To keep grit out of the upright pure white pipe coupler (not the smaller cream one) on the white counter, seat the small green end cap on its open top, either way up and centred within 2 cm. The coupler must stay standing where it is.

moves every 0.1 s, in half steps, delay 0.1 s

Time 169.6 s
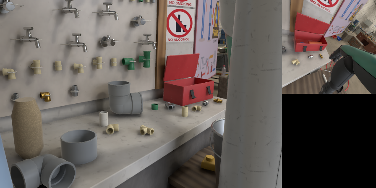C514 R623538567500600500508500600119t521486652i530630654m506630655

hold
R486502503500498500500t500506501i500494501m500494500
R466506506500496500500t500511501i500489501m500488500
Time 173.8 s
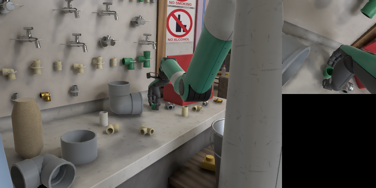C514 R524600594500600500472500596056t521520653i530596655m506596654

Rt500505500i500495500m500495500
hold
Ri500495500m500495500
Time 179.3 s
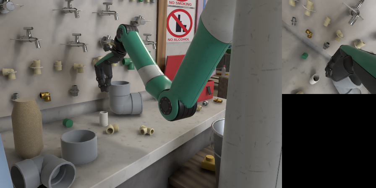C514 R465563532500600500428500570000t521550653i530565655m506563654

R479510489514474501500t501476501i500525501m500526501
R477512488516470501500t501473500i500523499m500529500
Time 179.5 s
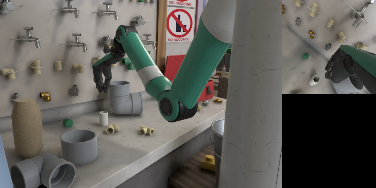C514 R462564531500600506421496562021t521536654i530579657m506577655

R477512486518470501500t500481499i499515498m500519499
R475512486518468503500t500490499i500511499m500511499
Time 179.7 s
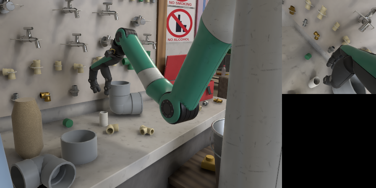C514 R459565530499599513415493552051t522521654i530591655m506594655

R475514488518468503500
R475514488518468501500t500499500m500502500
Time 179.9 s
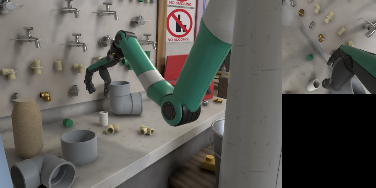C514 R457566529497598518410490543057t521518653i530596655m506597654

R475512488518468501500
R477514488518468503500
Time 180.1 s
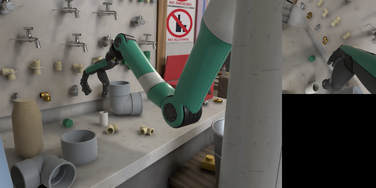C514 R453568528494596526405487528060t521518653i530598655m506598654

R477516488516468503500
R477514488516470501500
